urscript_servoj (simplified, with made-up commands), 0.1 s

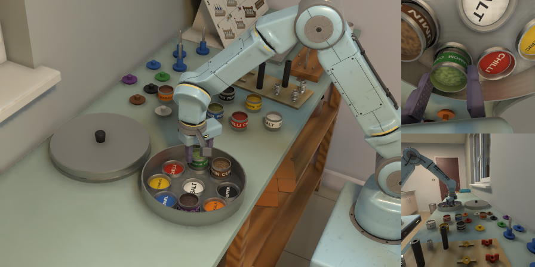R joints -10 32 7 105 -18 51 36, 541 126 45, -1 0 -100, 50 87 0, 47. Torso joints 431. Camera 77 1107 920, 33 -73 -59, -89 -44 5
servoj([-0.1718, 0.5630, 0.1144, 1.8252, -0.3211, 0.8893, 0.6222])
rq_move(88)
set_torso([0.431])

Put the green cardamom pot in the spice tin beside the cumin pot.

servoj([-0.1722, 0.5664, 0.1139, 1.8267, -0.3199, 0.8836, 0.6242])
rq_move(52)
